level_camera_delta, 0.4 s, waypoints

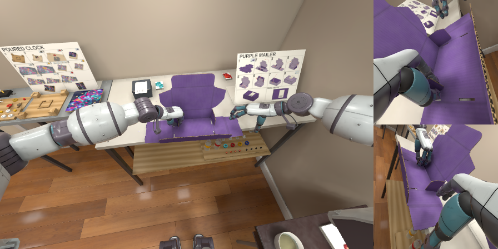R 303 590 457, -18 98 9, -85 -20 49, 119, tips 21 -14 152, 30 129 154, 5 130 155. L -57 637 493, 5 98 20, -84 15 -52, 0, tips 19 -49 152, 29 -66 155, 6 -68 155. Base. Head -4 53. Camera 1511, 0 80 61, 100 0 0

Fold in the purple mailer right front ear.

R502499440498519495500t500502500i499499501m500499500 L499511499499500500500t504488496i500511496m500506497 B500500500
